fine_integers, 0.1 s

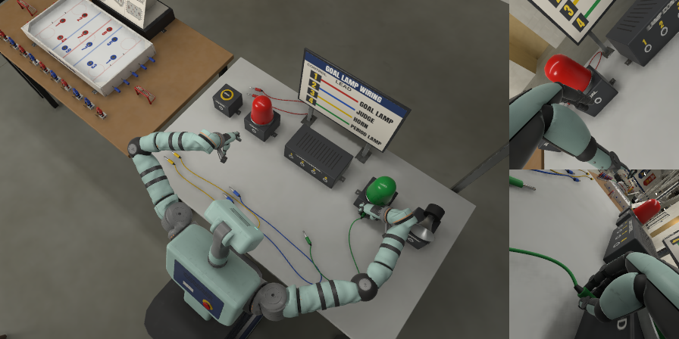R 642 -301 50, 2 11 -99, 3 99 11, 7, tips 14 31 103, 18 51 105, 2 52 105. L 490 271 179, 0 0 -100, -100 0 0, 81, tips 13 10 103, 18 -89 104, 3 -90 105. Base. Camera 33 -278 1526, 30 28 -91, 64 -77 -3
64198,-30130,4957,482,31189,1685,734,1395,3138,10320,1802,5081,10469,246,5183,10467,48976,27127,17940,22232,-22192,10,8060,1269,1030,10332,1783,-8903,10426,346,-8952,10525,0,0,0

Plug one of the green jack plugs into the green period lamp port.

65299,-30257,4878,571,31138,1635,0,1857,6546,8164,1649,2617,9137,395,3722,9748,49129,27094,17864,22217,-22181,-19,8060,1269,1030,10332,1783,-8903,10426,346,-8952,10525,16,3,-1
